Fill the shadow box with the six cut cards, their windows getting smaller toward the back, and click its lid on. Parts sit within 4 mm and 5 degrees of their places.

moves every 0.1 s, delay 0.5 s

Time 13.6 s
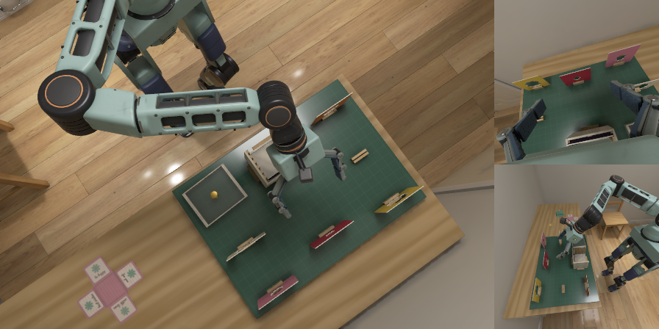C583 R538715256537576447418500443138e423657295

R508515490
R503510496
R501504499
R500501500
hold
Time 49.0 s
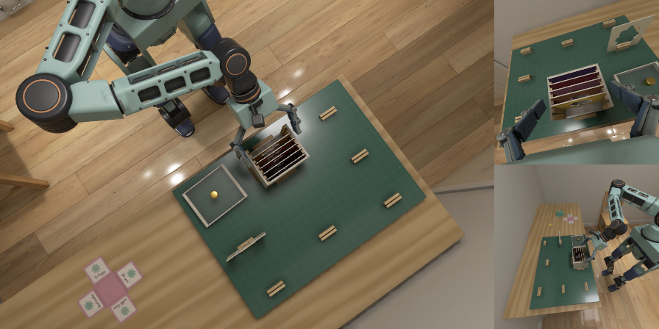C583 R515735290536578449418500443138e408666298

R485497452500500500500e481502509
R485499451e485504507
R485500450500500500500e489505505
R484500449e494505503
R485500450500500500500e497505501
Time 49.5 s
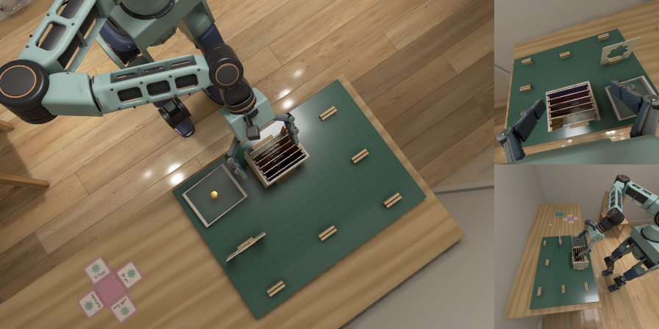C583 R511724279536578449418500442138e400661302

R485500452500501500500e500506499
R486502456500501500500e504505497
R489505465e504506497
R493508477e502507498
R497507488e502507498
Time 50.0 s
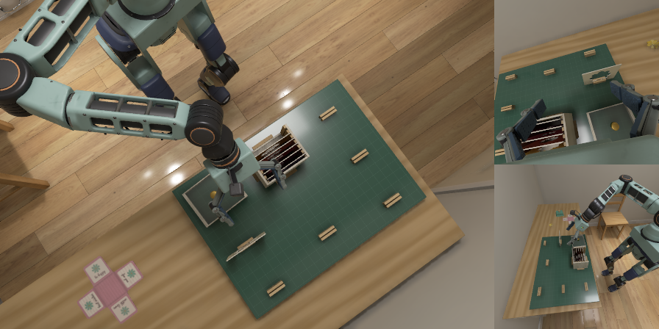C583 R503723251536579450419500442138e393662305

R499503495
hold
hold
hold
hold
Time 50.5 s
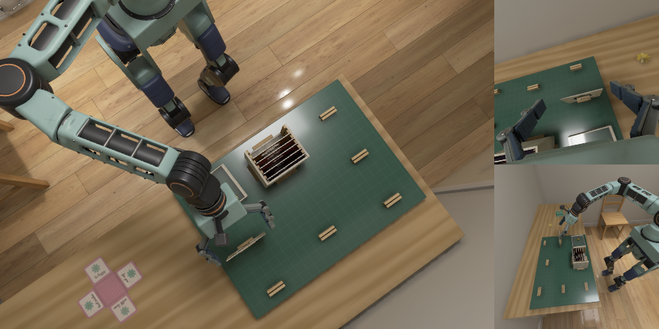C583 R497726230535580451418500442138e394666304

R501505498
R503511496500500501500
R504518494
R504522494
R503520497
R501515499
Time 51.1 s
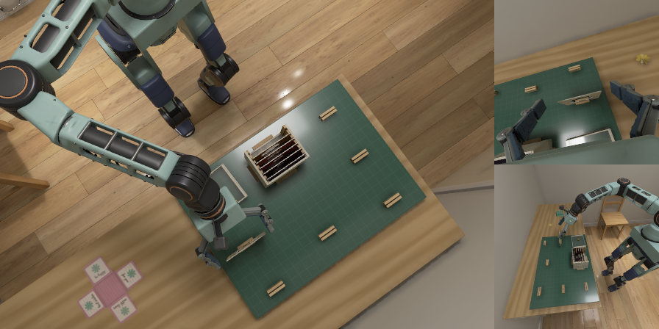C583 R496726229535579450418500442138e394667304

R500507500500500500500
hold
hold
R500501500500500500479
hold
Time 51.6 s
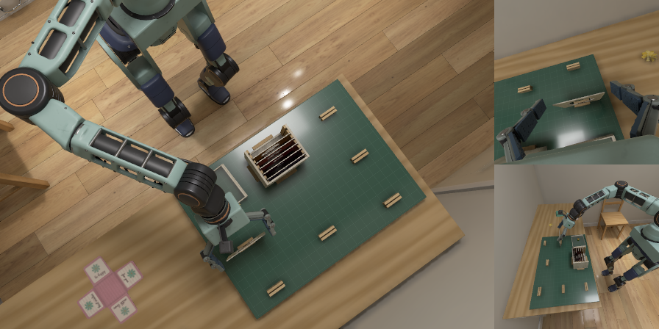C583 R498736227534580450418499442138e397671302

hold
hold
hold
hold
hold
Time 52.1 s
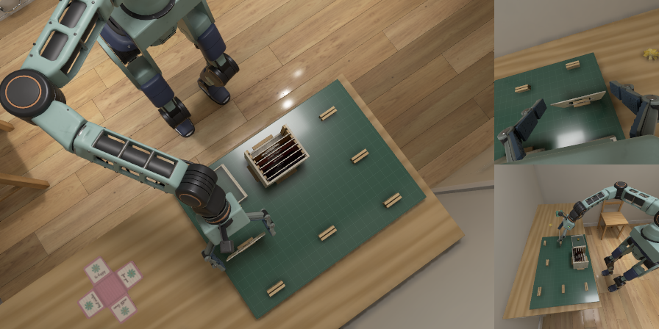C583 R498738227534580450418499442133e397671302

hold
R500491500e500499500
R500480501e499493501
R501467505e499482502
R502459511e499476503
R505457522e497474505
R507462534e497475506
R509469543e496477507
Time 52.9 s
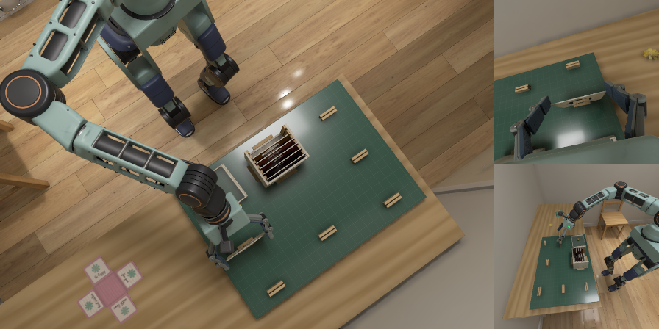C583 R498736227534580450418499442119e397671302

R510478548501500501500e498480506
R512485552e500482505
R512491552e502486503
R512495553
R512498553
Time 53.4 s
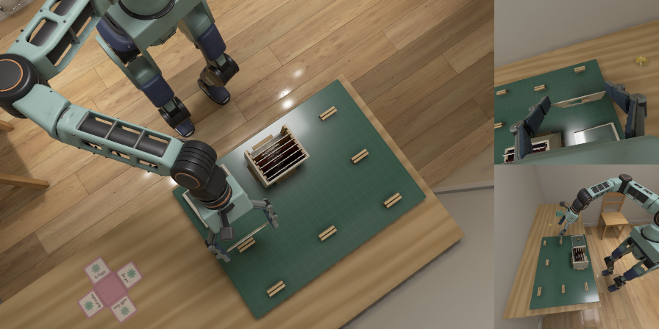C583 R500716236534579450418499443119e395659304

R513500555e511488498
R512501553e515490496
R511503547e517491495
R510505540e517494494
R507509525e513498495
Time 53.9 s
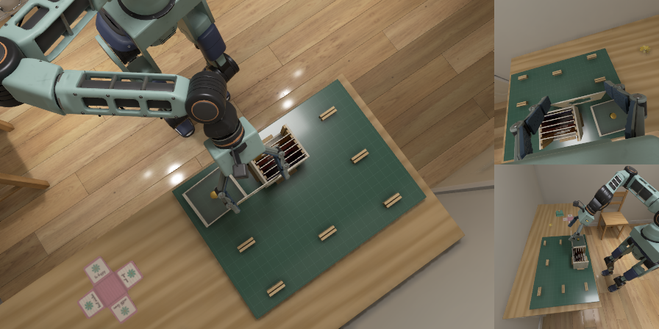C583 R506707264534580450418499443119e395650307

R503512511
R501509504
hold
hold
hold
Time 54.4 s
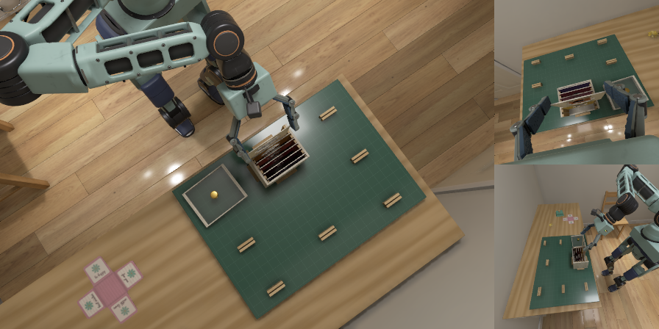C583 R512708291534580450418499443119e403644305

hold
hold
hold
R500502499
R500505499
R500507499
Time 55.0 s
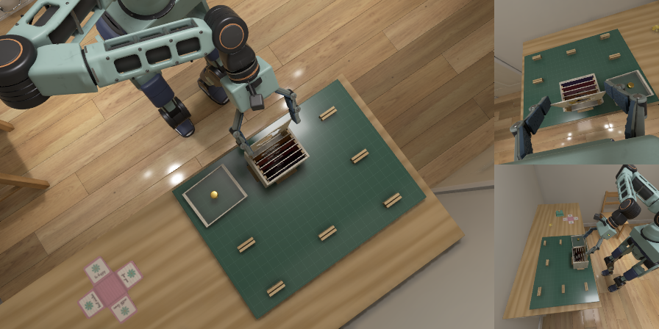C583 R512712294534580451418499443119e405644304

R499508500
R500511500
R500515500
R500523500e502516493
R500529500
R500532500
R500529500
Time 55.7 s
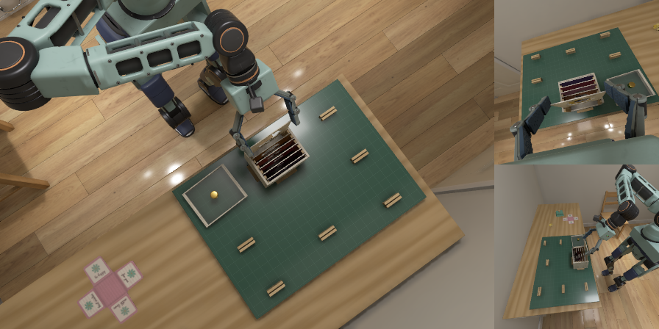C583 R512714293534580451418499443119e405645304

R500522500
R500516500
R500509500
R500505500
hold
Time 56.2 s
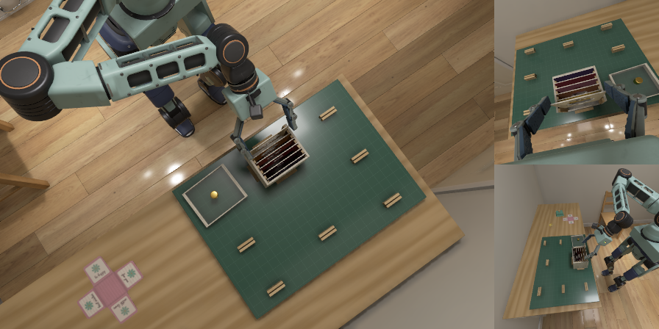C583 R512728293534580451418499442119e407653300

R500501499
hold
hold
R500500499500500500519
hold
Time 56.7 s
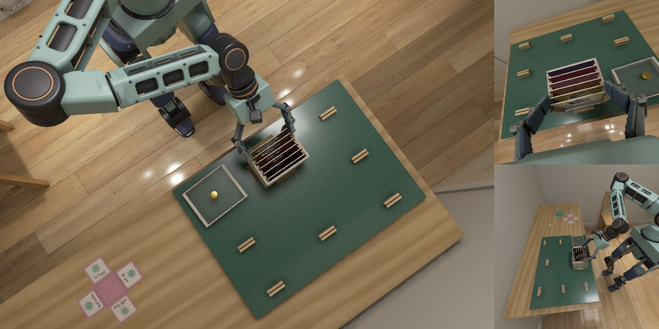C583 R512735294534580451418499442119e409657299

R500500500
hold
hold
hold
R500497500e498502500
R500490500
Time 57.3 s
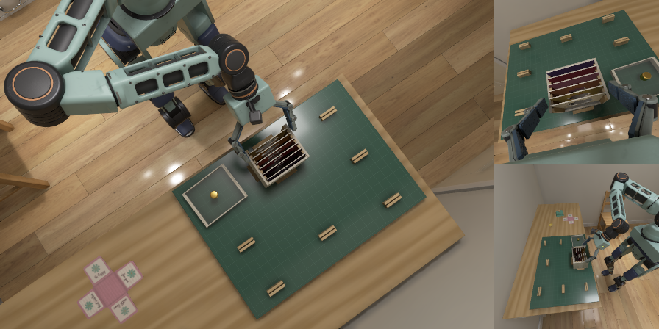C583 R512735293534580451418500442137e409657299

R497482499
R492477495
R484480488500499499478
R474488480e461496520
R466494474500499500460e454502524
R462498471499498500465e454505528
R460499469499498500460e454502532
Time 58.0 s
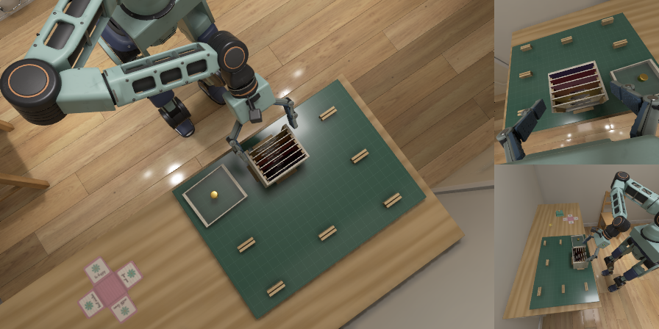C583 R512731293534580451418499442138e407655300

R460500469500498500470e461502532
R462501470500498500463e467504530
R463504472
R469510477
R477519482499500500500
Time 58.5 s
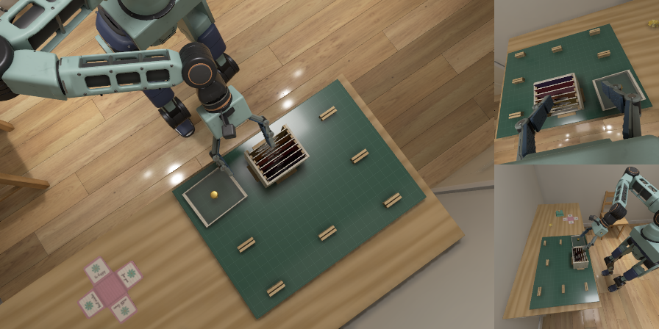C583 R497725282536580452420500441103e386653311

R486523488e492517504
R493520495e496517500
R498513499500500500500
R500506500
hold
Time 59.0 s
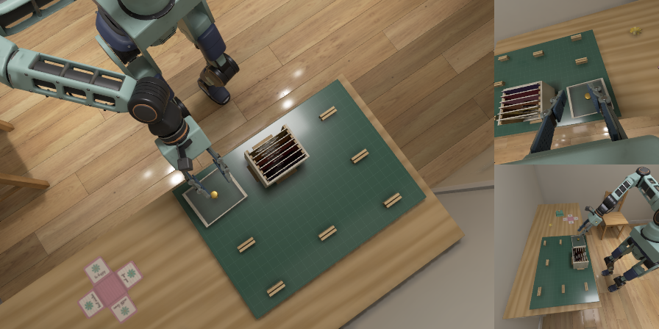C583 R477727267537580453421500438052e369655326

hold
hold
hold
R502508499
R503517498
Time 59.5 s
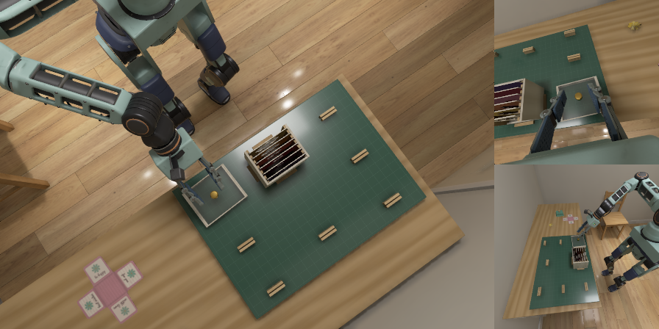C583 R473736263538579452422500438052e367661327

R504525497
R504529497e503524492
R503527499e503523494
R500520500e501517498
R500510500
R500503500
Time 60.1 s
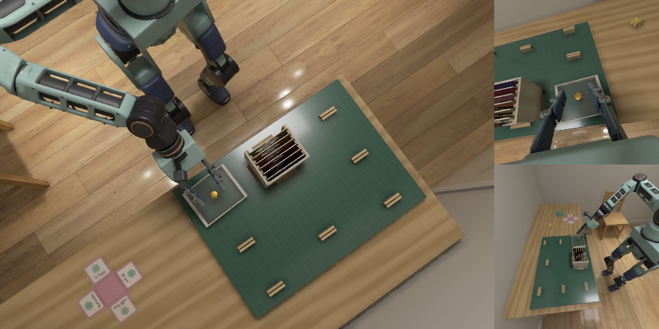C583 R474741263538579452422500438052e367663326

hold
hold
R500500500500501500460
R500500500500501500460
R500500500500500500460
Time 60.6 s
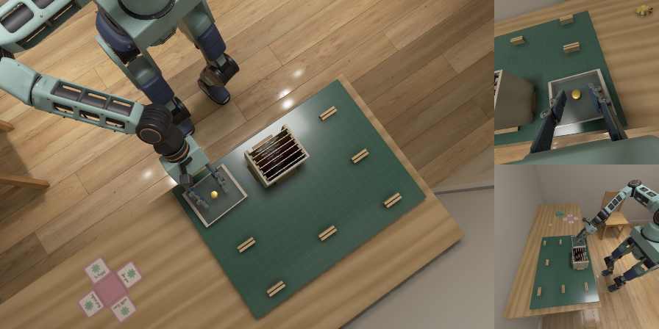C583 R475751262538579452422500438052e368673323

R500499500500500500460
R500500500500500500469
R500500500
hold
hold
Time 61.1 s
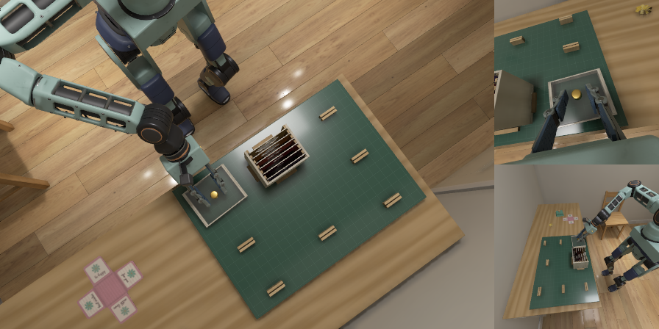C583 R475751263538579452421500438037e369673323

hold
hold
R500491500
R500481500
R500468501e500476503
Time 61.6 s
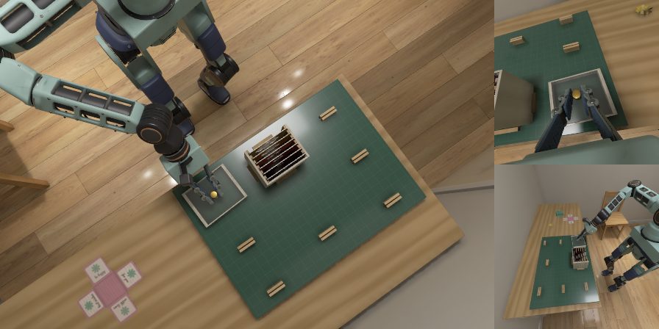C583 R475751263538579452421500438020e369673323

R500457501e500468506
R501452501e501465507
R503454502500500500500e502468507
R506463504500501500500e505475503
R510476506e507484498
R518489510e511492491
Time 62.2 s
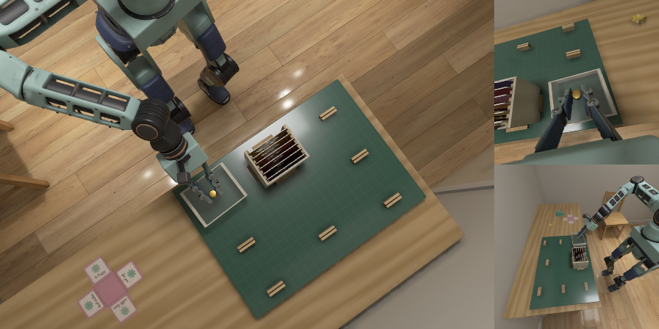C583 R475741262537579452421500438020e368667324

R527497515500501500500e518496482
R536500521500502500500e527496474
R543500525e537496469
R546500527500501500500e542495468
R547500528501501500500e547495469
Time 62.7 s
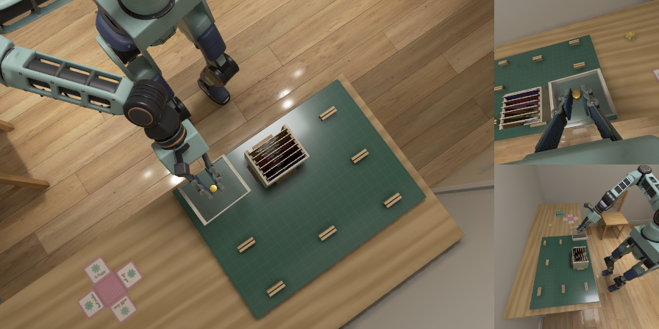C583 R478721265537580452420500439020e370652326

R544500527e548496473
R539501524e545498478
R529504518500500499500
R519506511
R508504505
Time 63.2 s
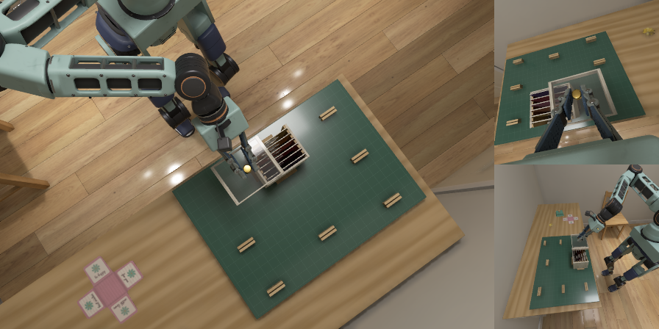C583 R500721278535580451419500442020e387649312

R502501501
hold
hold
hold
hold
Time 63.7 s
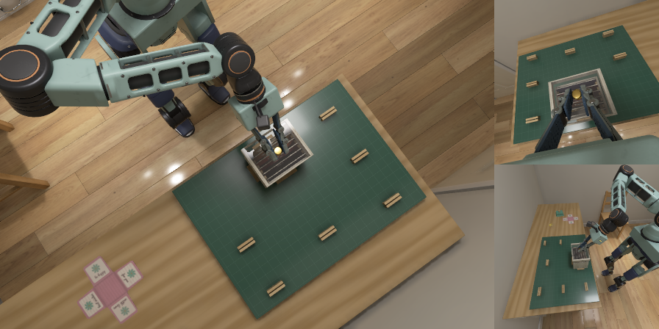C583 R516723287535580451418500442020e408648302

hold
R500505500500501500500
R500509500
R500509500
R500508500500500501500
R500507500
R500506500
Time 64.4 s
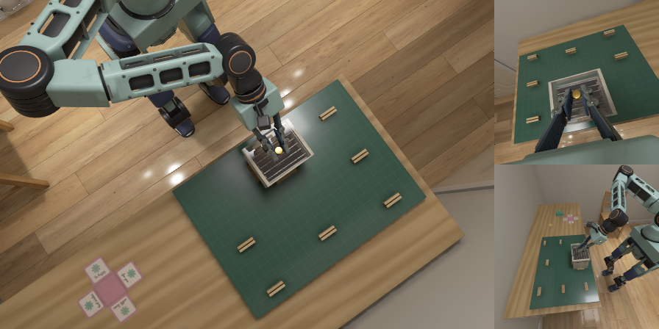C583 R516723287535580451418500442020e409648301

R500507500
R501508499
R501510498e502509497
R501513497
R502516497
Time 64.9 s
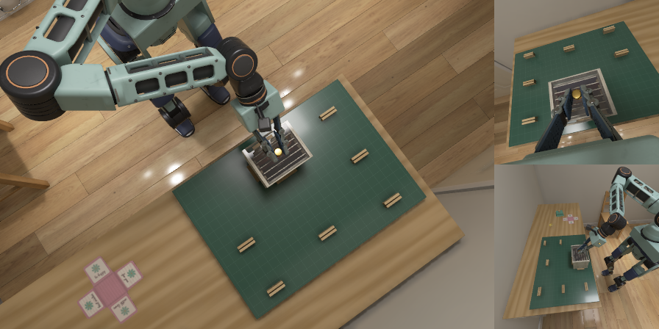C583 R516728287534580451418499443020e411650300

R502517497
R502517496
R502515496
R501511497
R501506498
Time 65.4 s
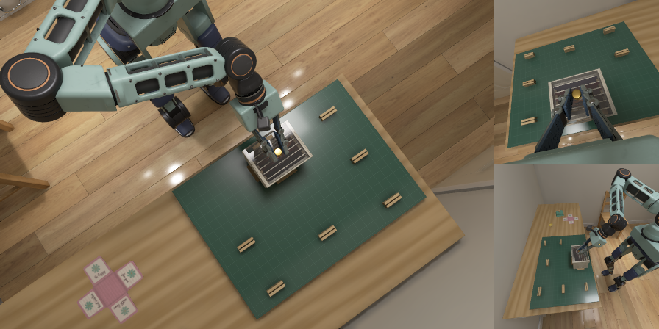C583 R516729288535579450418499443020e411652299

R500501499
R500497500
R500496500
hold
hold
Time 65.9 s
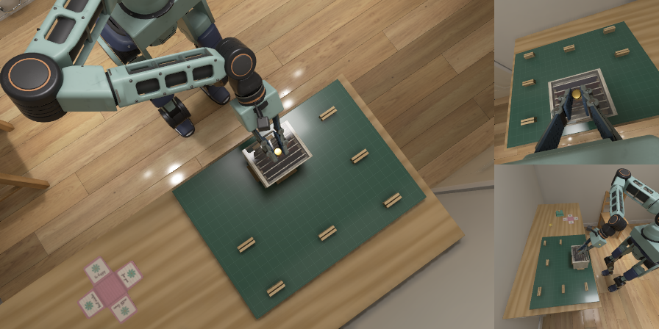C583 R516729288535579450418499443020e411652299

hold
hold
R500501500
R500503499
R500503499
